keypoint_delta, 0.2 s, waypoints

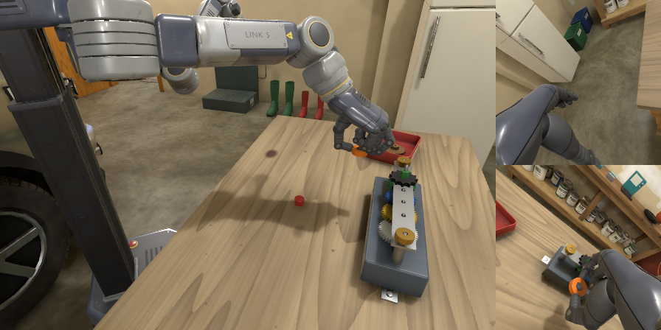R 206 304 501, 0 100 0, 92 0 -40, 14, tips 18 26 106, 17 66 108, 6 45 63, -10 43 56, -22 41 51. L 13 243 1108, 0 100 0, -95 0 -32, 96, tips 15 12 123, 21 -106 124, 4 -106 125, -13 -107 122, -28 -104 102. Base. Camera 429, -3 53 85, 100 5 0

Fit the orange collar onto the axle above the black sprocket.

R535470473514501494487500506t500506498i501493497m500500500r500500500l500500500 L500500500 B500500500
